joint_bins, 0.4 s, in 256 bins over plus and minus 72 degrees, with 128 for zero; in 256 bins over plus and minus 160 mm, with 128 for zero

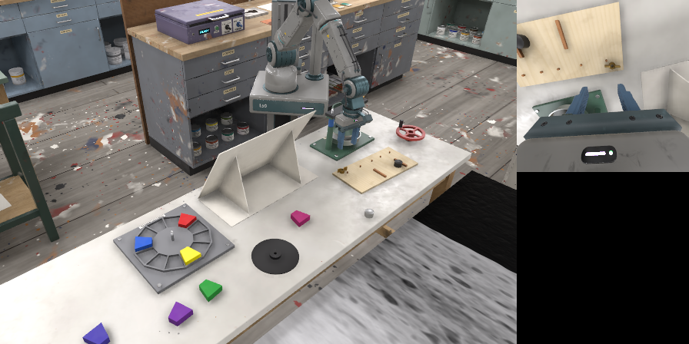R joints -28 38 8 99 -9 44 1, 498 292 118, 0 -1 -100, 63 -77 1, 55. Torso joints 541. Base. Camera 1891 158 952, -81 -12 -58, -14 99 0

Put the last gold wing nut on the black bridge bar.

129 139 125 121 128 124 131 127 128 128 128 128
